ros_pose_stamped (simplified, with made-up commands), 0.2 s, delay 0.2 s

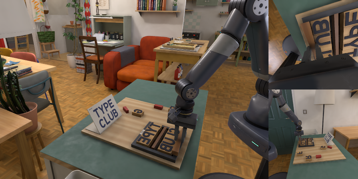R 458 -10 63, 0 0 -100, 80 -60 0, 17. Base. Camera 781 550 540, -20 -90 -39, -98 21 2
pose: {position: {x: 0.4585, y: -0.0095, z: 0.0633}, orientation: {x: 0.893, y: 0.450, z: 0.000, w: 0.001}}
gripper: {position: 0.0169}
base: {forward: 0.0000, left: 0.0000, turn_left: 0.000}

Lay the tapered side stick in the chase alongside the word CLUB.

pose: {position: {x: 0.4777, y: -0.0243, z: 0.0589}, orientation: {x: 0.893, y: 0.450, z: 0.001, w: 0.001}}
gripper: {position: 0.0099}
